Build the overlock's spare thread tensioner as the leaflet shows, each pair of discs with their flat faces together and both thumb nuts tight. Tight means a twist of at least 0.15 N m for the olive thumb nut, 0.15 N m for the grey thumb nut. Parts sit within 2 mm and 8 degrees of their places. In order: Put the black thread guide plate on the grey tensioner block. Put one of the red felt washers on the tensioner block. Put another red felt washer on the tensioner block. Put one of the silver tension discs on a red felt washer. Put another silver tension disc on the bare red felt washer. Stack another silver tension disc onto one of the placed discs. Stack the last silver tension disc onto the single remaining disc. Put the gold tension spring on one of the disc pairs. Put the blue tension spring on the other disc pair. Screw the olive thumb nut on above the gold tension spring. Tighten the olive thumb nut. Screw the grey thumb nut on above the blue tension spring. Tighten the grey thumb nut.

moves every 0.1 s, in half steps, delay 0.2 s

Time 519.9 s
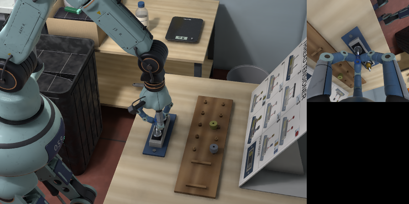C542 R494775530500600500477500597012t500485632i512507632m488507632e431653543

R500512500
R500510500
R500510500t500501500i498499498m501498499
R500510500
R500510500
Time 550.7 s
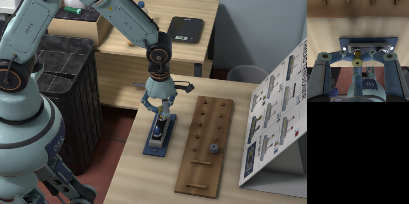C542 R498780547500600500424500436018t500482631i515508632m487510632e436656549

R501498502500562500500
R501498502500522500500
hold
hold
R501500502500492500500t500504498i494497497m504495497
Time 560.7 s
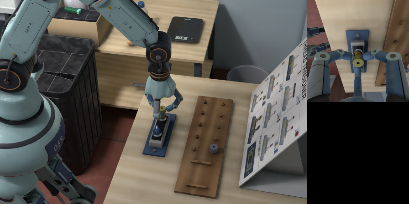C542 R498780547500600500577500436028t500477632i519511632m480511633e436656549

R500500500500396500500
R500500500500396500500
R500500500500398500500
R500500500498400501500
R500500500498396501500
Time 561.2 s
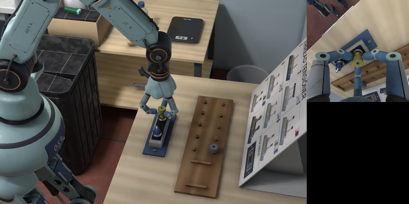C542 R498780547500600500596500528028t500477632i519511632m480511633e436656549

R500500500501396502500
R500500500501398502500
R500500500500400500500
R500500500500400500500
R500500500500396500500
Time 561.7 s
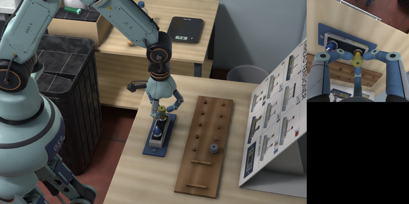C542 R498780547500600500531500595028t500477632i519511632m480511633e436656549

R500500500500398500500
R500500500500396500500
R500500500500404500500
R500500500500442500500
R500500500500480500500
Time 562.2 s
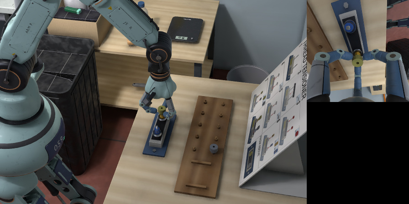C542 R498780547500600500439500579028t500477632i519511632m480511633e436656549

hold
hold
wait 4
R500502500500508500500t500505500i496498500m505498500
R500502500500518500500
R500500500500538500500t500505500i496498500m504497500
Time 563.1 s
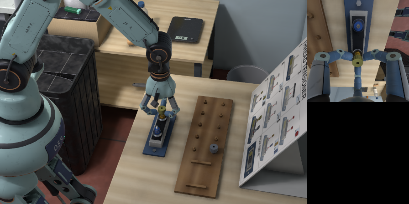C542 R498780547500600500426500567028t500477632i519511632m480511633e436656549

R500498500500558500500t500499500i496498500m504497500
R500500500500580500500t500501499i496498498m504497498
R500500500500596500500t500507495i490494492m511493492
R500500500500602500500t500513491i484491486m517490485
R499500498500606500500t500514491i483490486m518489484
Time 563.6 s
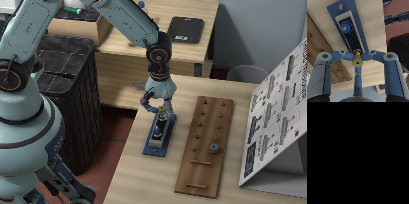C542 R498780547500600500463500593020t500481633i515509633m485509634e436656549

R499498498500606500500t500513492m517489486
R500498500500604500500i484491488m516488487
R498498501499606498500
R498498499499604498500
R498498499500606500500
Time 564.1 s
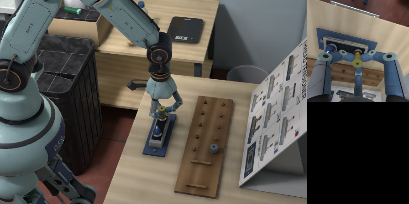C542 R498781547500600500558500581016t500483631i514508631m487510632e437656549

R498498501500604500500
R498498501500606500500
R498498501501606498500m516487486
R498498501501604498500
R498498501500602500500
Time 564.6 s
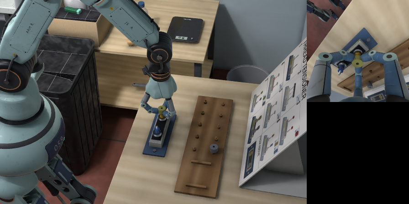C542 R498781547500600500600500494016t500483631i514508631m487510632e437656549

R498498501500590500500
R498498501499574498500
R498498501499568498500
R499498502500566500500
R499498502500566500500m514486486
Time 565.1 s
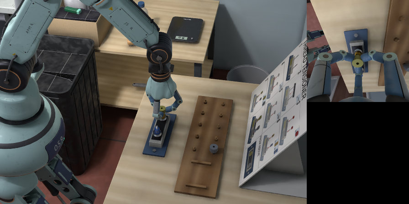C542 R498781547500600500559500419016t500483631i514508631m487510632e436656549

R499498502500566500500
R499498502499566498500
R501498502499564498500
R501498502500548500500t500512492i482493487m512484486
R501498502500532500500
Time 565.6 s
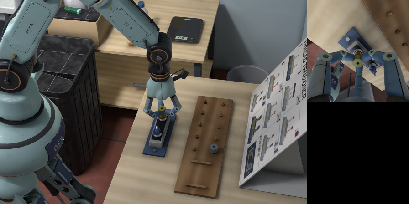C542 R498781547500600500500500400017t500483631i515506631m489511632e436656549

R500500500500490500500
Ri481494487m512482486
hold
hold
hold
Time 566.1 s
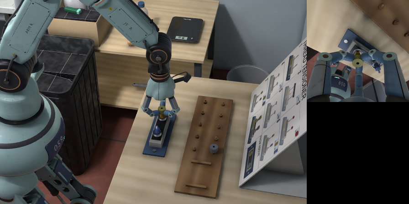C542 R498781547500600500486500401016t500483631i515507631m488510631e436656549

hold
hold
Ri481494487m511482486
Rt500510494i485494490m511487489
Rt500504498i494498497m504494497
Rt500499500i501500500m500501500
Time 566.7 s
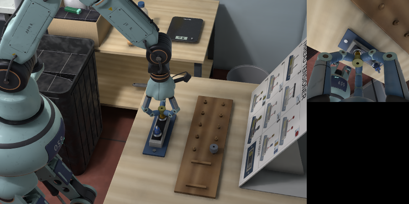C542 R498781547500600500486500401016t500483631i515507631m488510631e436656549

Rt500497500i502501500m498501500
Rt500495500i503502500m496502500
hold
Rt500498500i502502500
Rm497500500
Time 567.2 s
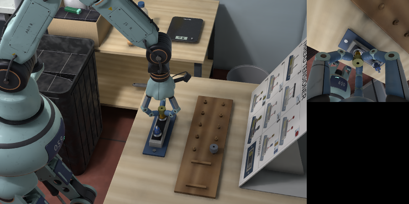C542 R498781547500600500486500401024t500478632i518508632m485512632e436656549

Ri501502500m496500500
R500498500t500500501
R500492500i501502501m498499501
R500480500t500499501
R502468499500494500500
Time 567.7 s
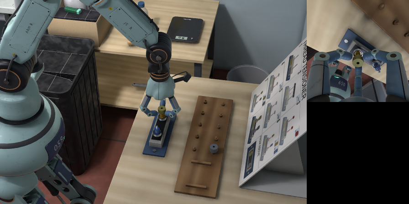C542 R498780547500600500486500401029t500477632i520511632m481513632e436656549

R514468490500466500500
R529472477500434500500
R538486466501418502500
R544500463499414502500
R544508463498414501500
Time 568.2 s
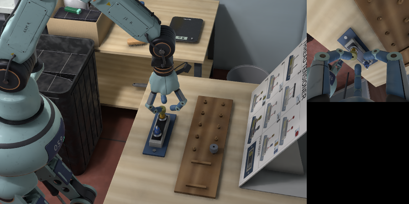C542 R502773544500600500519500402031t500476633i520512633m480512633e434654548

R544506463500416500500
R546506462500416500500
R546506462500418500500
R546506462500416500500
R545506461500414500500
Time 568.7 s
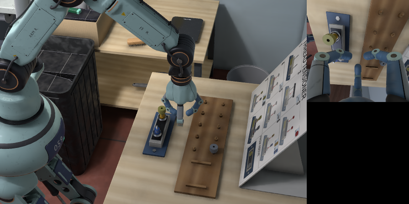C542 R514775533500600500584500446031t500476633i520512633m480512633e443661544

R544508463498416501500
R544508463498416501500
R546508462500414500500
R544508463500416500500
R540516466499416498500
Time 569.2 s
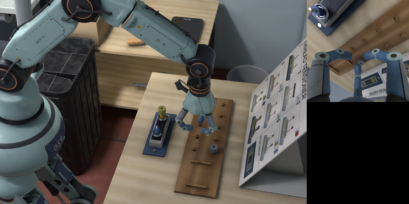C542 R527776523499600500597501524031t500476633i520512633m480512633e452670539

R536526471499422498500
R526528480500442500500
R512526490500464500500
R503518497499482498500
R499510498
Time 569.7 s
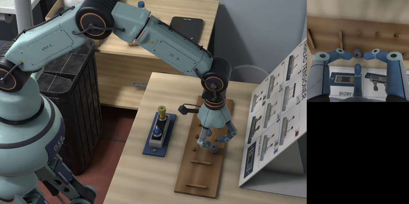C542 R536782516499600500561500579031t500476633i520512633m480512633e460680535

hold
hold
hold
R504516499
R504532499
R504534499
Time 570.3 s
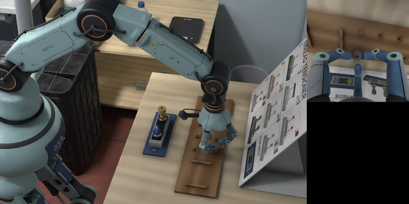C542 R536784515500600500557500582031t500476633i520512633m480512633e461681534

R502524499
R500514500
hold
hold
hold
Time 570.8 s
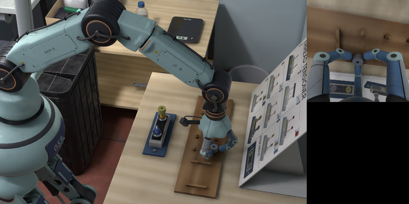C542 R537791515500600500557500582031t500476633i520512633m480512633e463685534

Rt500506500i495498500m505497500
hold
Ri495497500m505497500
Rt500504500i496497500
Rt500500499i498498498m503498498
Rt500502497i496497496m505497496
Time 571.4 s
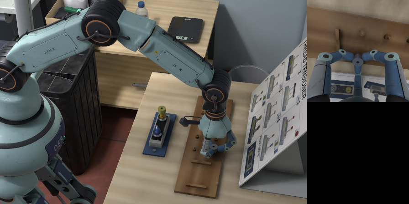C542 R537791515500600500557500582021t500482633i516510633m484509633e463685534

R500494500i495497496
R500480500
R496460501500486500500i496498498
R494438502501462502500
R477430508501440502500
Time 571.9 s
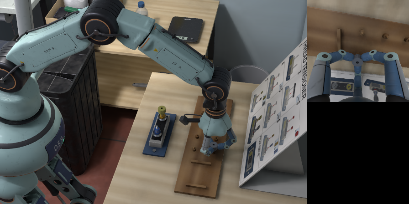C542 R537788515500600500556500583019t500482632i515509632m485508632e462684534

R451436518501422502500
R428456526500412500500
R415482530500410500500
R411496531499410502500
R410500533499410502500
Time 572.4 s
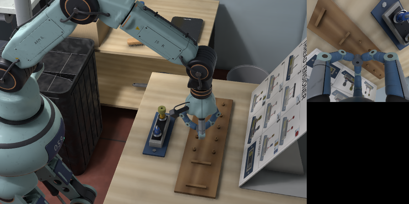C542 R524773519501600500492500600019t500482632i515509632m485508632e451669537

R410500533501410502500
R409500531501410504500
R426506525501428504500
R449514518501454502500
R474514509500478500500
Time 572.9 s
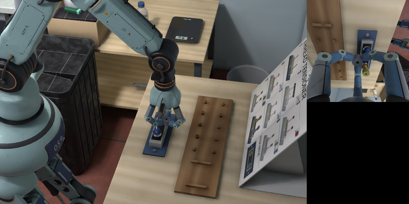C542 R500773528501600500420501560019t500482632i515509632m485508632e435655542

R490506503
R498500501501498502500
Rm504497498
hold
hold
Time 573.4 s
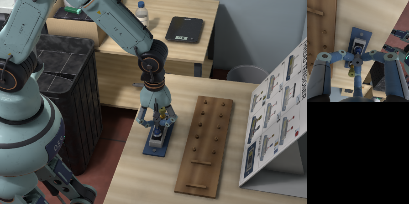C542 R494775530500600500412500547019t500482632i515509632m485508632e431653543

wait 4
R500502500
R498506501
R498508501
R498510501
R498510501
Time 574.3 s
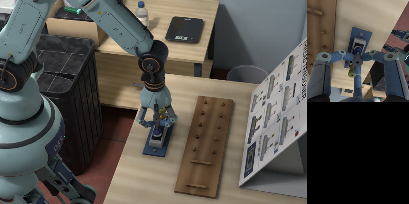C542 R494776530500600500412500547019t500481632i515509632m485508632e431653543

R500510500
R500510500
R500510500
R500508500m504496497
R500504500
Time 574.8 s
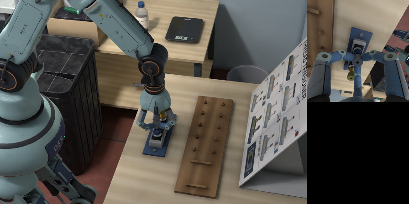C542 R494778530500600500412500547019t500481632i515509632m485508632e433654543

hold
R500500500
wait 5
R502500499500514500500t500505498i494496496m505496496
R502502499500536500500i493496496m506495496
R500502500499560498500
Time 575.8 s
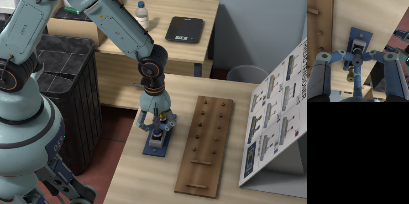C542 R494779530500600500412500547019t500481632i515508632m485507632e433655543

R500502500499586498500t500505498i493496496
R500502500500600500500
R500502500500604500500
R500502500500606500500
R500502500500606500500
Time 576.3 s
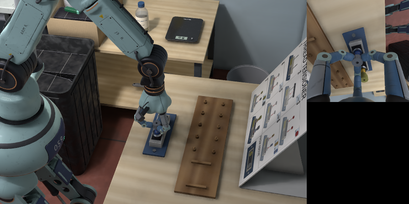C542 R494779530500600500457501590018t500482632i515508631m485507632e433655543

R500504500500606500500
R498504501501606498500
R498504501501606498500
R498506499500606500500
R498506501500606500500
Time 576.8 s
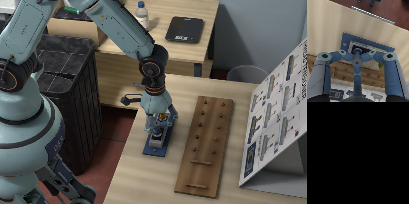C542 R494779530500600500553500585018t500482632i514508631m485507632e434655543

R496506501500608500500
R496508501502606499500
R496508501502604499500
R496506501500604500500
R497508503500604500500i495495496m507495495
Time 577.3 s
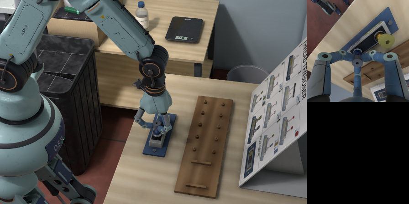C542 R495780530500600500600500499018t500482631i514508631m485508632e434655543

R497508503499606498500
R497508503499608498500
R499510502500604500500
R499510502500604500500
R499510502499606498500
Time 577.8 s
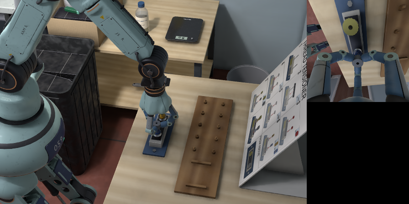C542 R494780529500600500553499415018t500483631i515509630m485508631e434655543

R499510504499606498500
R499508504500604500500
R501510502500604500500
R501510502500606500500
R501508502500606500500
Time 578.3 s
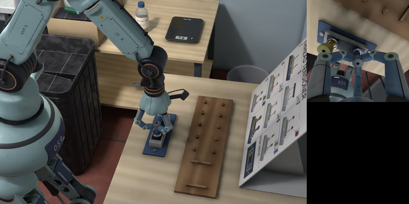C542 R494780529500600500457500410018t500483630i515509630m486509630e434655543

R501510502500606500500
R501510502500606500500
R501508502500582500500m505494498
R501508502500540500500
hold
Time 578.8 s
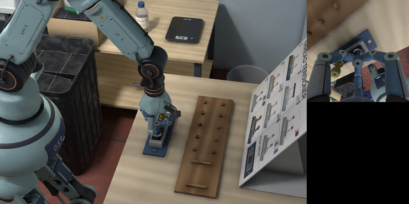C542 R494780530500600500401500488018t500483630i515508630m486508630e434655543

hold
R502500499500500500500
hold
hold
hold
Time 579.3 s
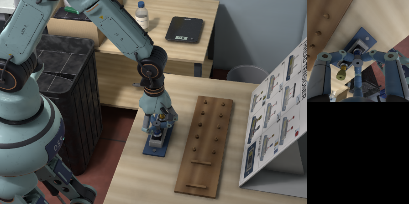C542 R494780530501600500400501506018t500482631i516508630m486508631e433655543

R500500500500500500500
hold
Rt500505497m505493496
hold
Ri494497497m505494496
R502506499500494500500t500502499i497498499m503497499
R502510501499486502500t500500501i501500500m500501500
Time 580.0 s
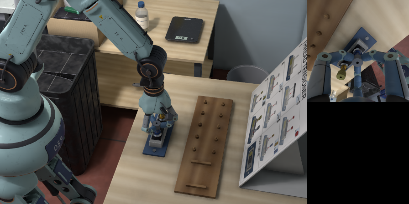C542 R494780530501600500400501506018t500482631i515508631m486507631e433655543

R501512502499470502500t500497500i502501500m498501500
R501510502501450502500t500497500i503501500m497502500
R500506500501428502500
R500500500500406500500t500499500
R500498500500398500500m498501500
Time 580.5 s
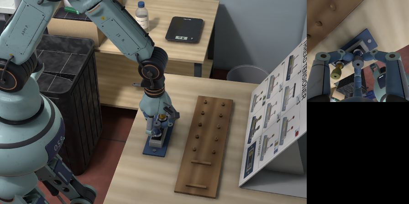C542 R494781530500600500403500476024t500479631i518510631m484509631e434655543

R500500500500396500500t500499501i500501501m498501501
R500500500501396502500
R500500500501394502500i500501501
R500500500500394500500
R500500500500394500500i501500500
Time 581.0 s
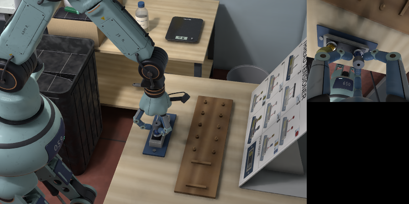C542 R494781530500600500465500406027t500478632i519511632m481510632e435655543

R500498500500396500500m500501500
R500498500501396502500i501500500
R500500500499396502500
R500500500500396500500
R500500500500394500500
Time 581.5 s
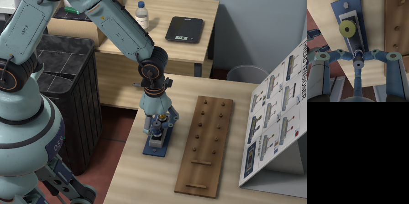C542 R494781530500600500561500421028t500478632i519511632m481511632e434655543

R500500500501394502500
R500500500501396502500
R500498500500394500500
R500498500500394500500
R500500500499396502500
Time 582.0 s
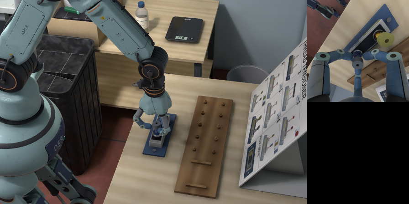C542 R494781530500600500600500509028t500478632i520511632m481511632e434655543

R500500500499396502500
R500500500500394500500
R500500500500396500500
R500500500501394502500
R500498500501394502500
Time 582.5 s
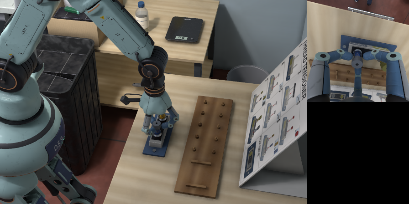C542 R494780530500600500545500589028t500478632i520511632m481511632e434655543

R500498500500394500500
R500500500500394500500
R500500500500396500500
R500500500500394500500
R500498500498396501500
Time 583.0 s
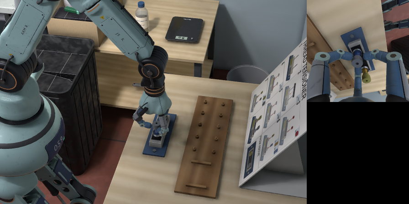C542 R494780530500600500448500586028t500478632i520511632m481511632e434655543

R500500500498422501500
R500500500500464500500
hold
hold
R500500500500502500500t500501500i499500500m500499500
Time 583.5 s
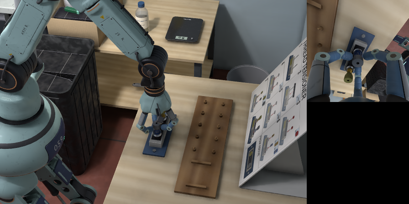C542 R494780530500600500407500536028t500478632i520511632m481511632e434655543

R500500500500508500500t500505500i496498500m504497500
R500500500500518500500
R500500500500538500500t500504500i496498500
R500500500500558500500t500498500i500500501m504498500
R498500501500580500500t500500499i499500500m501500500
